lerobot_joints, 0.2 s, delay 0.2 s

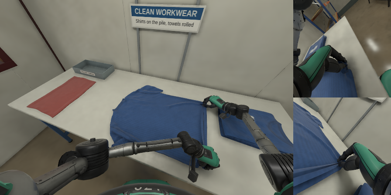R joints 27 35 -6 45 104 -44 -85, 596 -422 836, 43 20 -88, 80 37 47, 0, tips 11 36 125, 23 44 123, 7 51 127, -10 43 56, -22 42 51. L joints 39 -4 -85 80 56 -46 -28, 217 -277 831, -2 -14 -99, 21 97 -14, 0, tips 14 -41 124, 24 -49 125, 7 -49 127, -10 -43 56, -22 -42 51. Torso joints 349. Base. Head 0 43. Camera 98 0 1409, 71 0 -71, 0 -100 0
{"right_j1.pos": 27.5, "right_j2.pos": 34.9, "right_j3.pos": -5.9, "right_j4.pos": 45.2, "right_j5.pos": 104.4, "right_j6.pos": -43.7, "right_j7.pos": -85.5, "right_grip.pos": 0, "right_thumb_x.pos": 11.4, "right_thumb_y.pos": 35.7, "right_thumb_z.pos": 125.3, "right_index_x.pos": 22.8, "right_index_y.pos": 43.8, "right_index_z.pos": 123.4, "right_middle_x.pos": 7.1, "right_middle_y.pos": 50.9, "right_middle_z.pos": 127.1, "right_ring_x.pos": -9.9, "right_ring_y.pos": 43.1, "right_ring_z.pos": 55.9, "right_little_x.pos": -21.6, "right_little_y.pos": 41.7, "right_little_z.pos": 50.8, "left_j1.pos": 39.2, "left_j2.pos": -4.1, "left_j3.pos": -85.1, "left_j4.pos": 79.9, "left_j5.pos": 55.6, "left_j6.pos": -46.2, "left_j7.pos": -27.6, "left_grip.pos": 0, "left_thumb_x.pos": 13.9, "left_thumb_y.pos": -40.5, "left_thumb_z.pos": 124.3, "left_index_x.pos": 24.4, "left_index_y.pos": -48.7, "left_index_z.pos": 125.2, "left_middle_x.pos": 6.6, "left_middle_y.pos": -49.3, "left_middle_z.pos": 126.6, "left_ring_x.pos": -9.7, "left_ring_y.pos": -42.7, "left_ring_z.pos": 56.0, "left_little_x.pos": -21.7, "left_little_y.pos": -41.6, "left_little_z.pos": 51.1, "t1.pos": 348.7, "forward.pos": 0.0, "left.pos": 0.0, "turn_left.pos": 0.0, "pan.pos": 0.1, "tilt.pos": 43.1}

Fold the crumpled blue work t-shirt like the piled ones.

{"right_j1.pos": 27.6, "right_j2.pos": 35.1, "right_j3.pos": -6.4, "right_j4.pos": 45.1, "right_j5.pos": 103.9, "right_j6.pos": -43.5, "right_j7.pos": -85.0, "right_grip.pos": 0, "right_thumb_x.pos": 21.6, "right_thumb_y.pos": 83.0, "right_thumb_z.pos": 97.8, "right_index_x.pos": 15.5, "right_index_y.pos": 26.4, "right_index_z.pos": 112.7, "right_middle_x.pos": 2.6, "right_middle_y.pos": 25.6, "right_middle_z.pos": 110.6, "right_ring_x.pos": -10.0, "right_ring_y.pos": 43.4, "right_ring_z.pos": 55.7, "right_little_x.pos": -20.9, "right_little_y.pos": 41.5, "right_little_z.pos": 51.1, "left_j1.pos": 39.5, "left_j2.pos": -5.0, "left_j3.pos": -85.3, "left_j4.pos": 78.9, "left_j5.pos": 55.8, "left_j6.pos": -46.9, "left_j7.pos": -27.9, "left_grip.pos": 0, "left_thumb_x.pos": 21.2, "left_thumb_y.pos": -83.2, "left_thumb_z.pos": 98.1, "left_index_x.pos": 16.5, "left_index_y.pos": -26.7, "left_index_z.pos": 113.2, "left_middle_x.pos": 2.8, "left_middle_y.pos": -26.2, "left_middle_z.pos": 110.6, "left_ring_x.pos": -9.8, "left_ring_y.pos": -42.9, "left_ring_z.pos": 55.9, "left_little_x.pos": -21.4, "left_little_y.pos": -41.4, "left_little_z.pos": 51.3, "t1.pos": 348.7, "forward.pos": -0.1, "left.pos": -0.1, "turn_left.pos": 0.0, "pan.pos": -0.1, "tilt.pos": 43.0}
